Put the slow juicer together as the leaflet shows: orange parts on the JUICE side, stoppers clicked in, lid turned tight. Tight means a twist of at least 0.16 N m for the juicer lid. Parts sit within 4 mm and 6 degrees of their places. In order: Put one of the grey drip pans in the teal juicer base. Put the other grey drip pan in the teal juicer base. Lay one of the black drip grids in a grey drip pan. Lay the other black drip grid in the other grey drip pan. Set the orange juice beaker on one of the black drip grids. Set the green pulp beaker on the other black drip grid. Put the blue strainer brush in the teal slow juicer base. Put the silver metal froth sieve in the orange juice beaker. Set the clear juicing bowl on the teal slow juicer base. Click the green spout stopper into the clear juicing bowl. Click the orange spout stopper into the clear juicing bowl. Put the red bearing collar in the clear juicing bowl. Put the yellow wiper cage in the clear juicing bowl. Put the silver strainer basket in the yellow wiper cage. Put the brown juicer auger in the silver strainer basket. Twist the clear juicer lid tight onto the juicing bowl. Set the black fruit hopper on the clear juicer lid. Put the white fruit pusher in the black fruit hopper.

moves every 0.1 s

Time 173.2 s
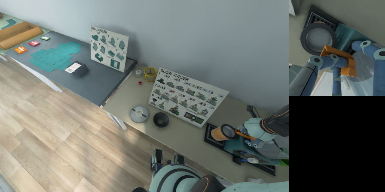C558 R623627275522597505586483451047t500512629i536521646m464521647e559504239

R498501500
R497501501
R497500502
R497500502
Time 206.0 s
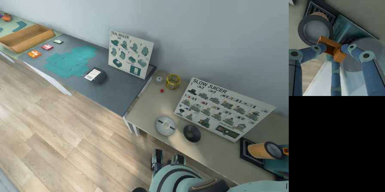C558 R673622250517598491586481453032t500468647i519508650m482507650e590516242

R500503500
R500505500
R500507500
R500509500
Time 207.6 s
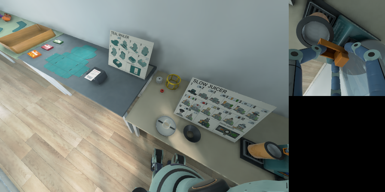C558 R673625249516598491586481453042t500468646i525511649m474511649e592517242

hold
hold
R500496500499500498500
R500490500498500496500t500499500
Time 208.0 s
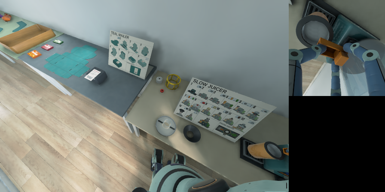C558 R673624249518598490586479453040t500468647i523510649m475511649e591517242

R499486501497500494500i500502499m500501499
R498487502496500493500i501503498m500502498
R497491502496500493500i501503498m500503498
R498494502497499493500i502503499
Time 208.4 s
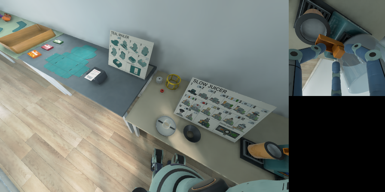C558 R673619250528595485583468454042t500467646i523512647m475513647e585513242

R499497501498500496500i501502499
Rm500501500
hold
hold
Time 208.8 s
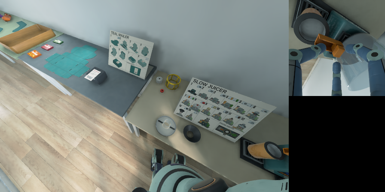C558 R673618250530594484582466455043t500467646i524514647m475514647e584513243

Ri491495502m509495502
hold
Ri490494500m510494500
Ri489494498m511494498
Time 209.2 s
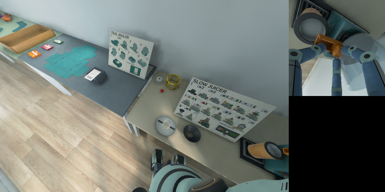C558 R673618250530594484582466455029t500467646i515509648m485508648e584513243

Ri492496498
hold
hold
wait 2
R502501499
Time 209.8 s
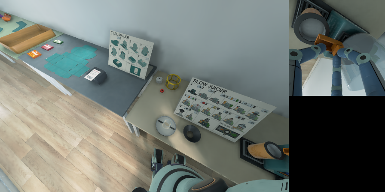C558 R673618250530594484582466455019t500468646i509505647m491505647e584513243

R503501498
R503503498
R501504499
R501506500m499501500
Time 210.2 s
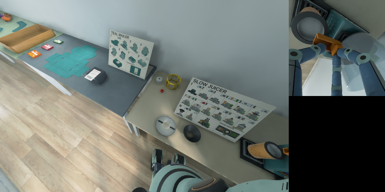C558 R674619249530594484582466455018t500468646i508505646m492504646e585513243

R501508500i501499500m498502500
R501509500m498503501
R501510499i502499501m498504502
R501510499i503498502m498504504
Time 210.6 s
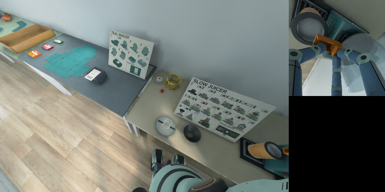C558 R674619250531594484582465455018t500468646i508505646m491505645e585513243

Ri503498503m500503503
hold
R501510499
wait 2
R501507499i501500500m499500500
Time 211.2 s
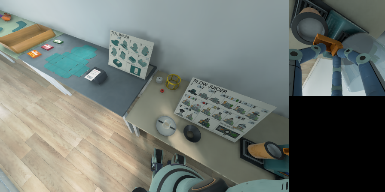C558 R674619250531594484582465455018t500468646i508506647m492505646e585513243

R500503500
R499500501
R497497501i500499500
R497496501
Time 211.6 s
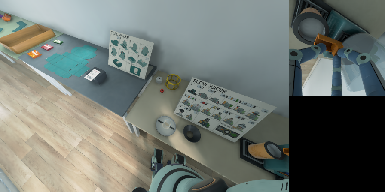C558 R673619250530594484582466455019t500468646i508506647m491505646e584513243

hold
hold
hold
Ri505502500m495503500
hold
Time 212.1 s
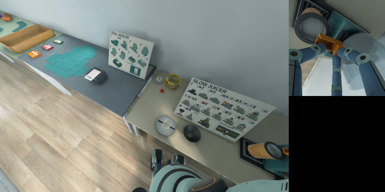C558 R672618250530594484582466455020t500468646i509505646m490505646e583513242

Ri505502500
Ri505503499m495503499
Ri505503499m495503499
Ri505503499m495503500
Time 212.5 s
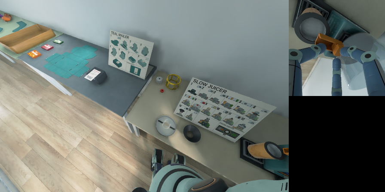C558 R672618250530594484582466455029t500468646i515508646m485509645e583513242

Ri506504501m493504501
Ri507504501m493505501
Ri507504501m494504501
hold
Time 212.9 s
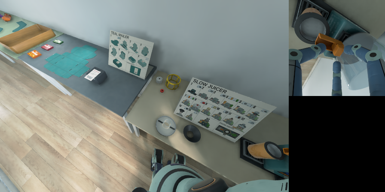C558 R672618250530594484582466455041t500467646i522513646m477514646e583513242

hold
hold
R500505500501500502500
R501510500502500504500
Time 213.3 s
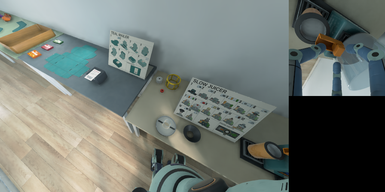C558 R672619250529594484583467454044t500467646i525514646m476514647e584513243

R501512500503500505500
R501510500503500505500
R500506500
hold
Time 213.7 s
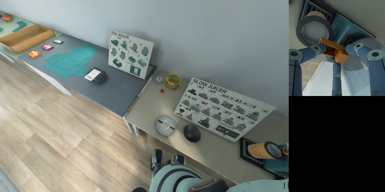C558 R672623250523597488585474453044t500467646i525514646m476514647e588515243

hold
hold
Ri495497501m505497501
hold
Ri495497500m505497500
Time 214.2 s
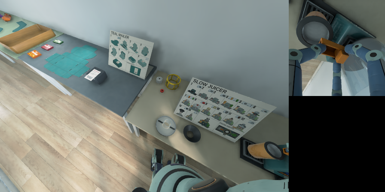C558 R672623250523597488585474454039t500467646i522513647m478513648e588515243

Ri493496499m507496499
Rm507496499
Ri493496499m507496499
Ri492497499m508495498
Ri491497498m510495496
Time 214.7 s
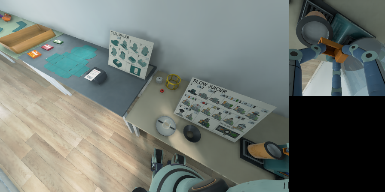C558 R672623250523596488585474454034t500467646i519510648m481510649e588515243

Ri489497496m511495495
Ri488497495m512496495
Ri487498495m512497495
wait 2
R500499500
R500498500
R500497500
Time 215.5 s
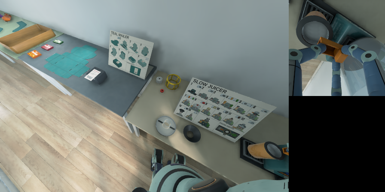C558 R672623250523597488585474454033t500468646i518509648m481509648e588515243

R500496500
hold
hold
hold
R499501500
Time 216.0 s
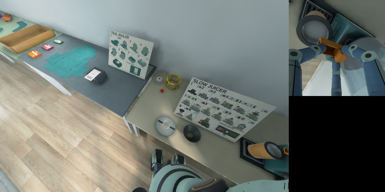C558 R672622250523597488585474454033t500468646i518509648m481509648e587515242

R499503500
hold
hold
hold
Ri505503499m494503500
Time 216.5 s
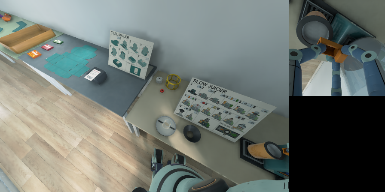C558 R672623250523597488585474454033t500468646i518509648m481509648e588515243

Rm495503499
hold
Ri506504500m496503500
Ri503503500m498502500
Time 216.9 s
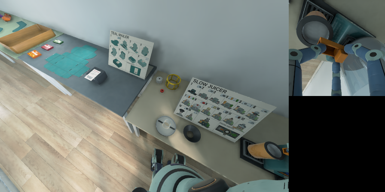C558 R672623250523597488585474454042t500467646i524513647m475513647e588515243

Rm500502500
hold
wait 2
R500495501m500500499
R499489501
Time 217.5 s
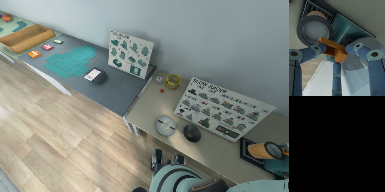C558 R672622250523597488585474454044t500467646i525514647m476514647e587515242

R498484501
R497481501
R498482501
R499487501
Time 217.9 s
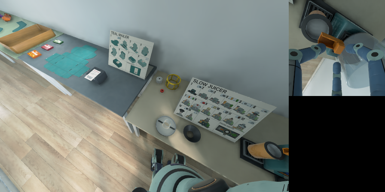C558 R671614250523597488585474454044t500467646i525514647m475514646e583512241

R499493501
hold
hold
hold
Rt500513502i505503500m495503500
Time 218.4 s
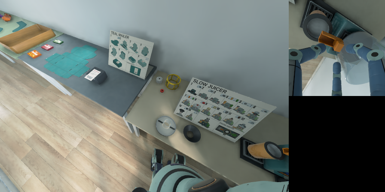C558 R671613251523597488585474454044t500467646i525514647m475514646e582512241

hold
Rt500515500
Rt500511498
hold
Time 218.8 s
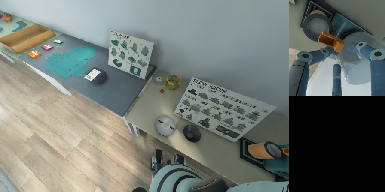C558 R671613251523597488585474454040t500484647i530517647m471517646e582512241

Rt500504499
hold
hold
hold
R496497504500498501500
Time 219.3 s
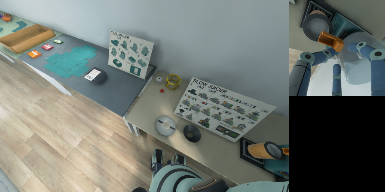C558 R671613251523597488585474454037t500488646i530517647m471517646e582512241

R489495510499497501500
R479494519499495502500
R470493526499492503500
R464493531498491504500
